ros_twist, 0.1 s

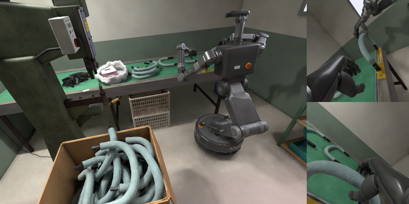R 461 -153 1009, 40 -1 -92, 92 0 40, 60, tips 15 9 124, 21 84 125, 4 84 125, -12 85 121, -28 87 109. L 439 173 958, 15 -40 -91, -31 85 -43, 32, tips 15 -24 124, 21 -70 125, 4 -70 125, -13 -71 121, -28 -72 109. Base. Camera -1032 921 1494, 81 -14 -57, -22 -97 -7

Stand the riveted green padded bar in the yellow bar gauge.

right_twist: {linear: {x: -0.036, y: -0.006, z: 0.096}, angular: {x: 0.00, y: 0.00, z: 0.00}}
right_gripper: {position: 0.060}
right_thumb: {thumb_x: 0.000, thumb_y: 0.000, thumb_z: 0.000}
right_index: {index_x: 0.000, index_y: 0.000, index_z: 0.000}
right_middle: {middle_x: 0.000, middle_y: 0.000, middle_z: 0.000}
right_ring: {ring_x: 0.000, ring_y: 0.000, ring_z: 0.000}
right_little: {little_x: 0.000, little_y: 0.000, little_z: 0.000}
left_twist: {linear: {x: 0.000, y: 0.000, z: 0.000}, angular: {x: 0.00, y: 0.00, z: 0.00}}
left_gripper: {position: 0.032}
left_thumb: {thumb_x: 0.000, thumb_y: 0.000, thumb_z: 0.000}
left_index: {index_x: 0.000, index_y: 0.000, index_z: 0.000}
left_middle: {middle_x: 0.000, middle_y: 0.000, middle_z: 0.000}
left_ring: {ring_x: 0.000, ring_y: 0.000, ring_z: 0.000}
left_little: {little_x: 0.000, little_y: 0.000, little_z: 0.000}
cmd_vel: {linear: {x: 0.000, y: 0.000}, angular: {z: 0.00}}
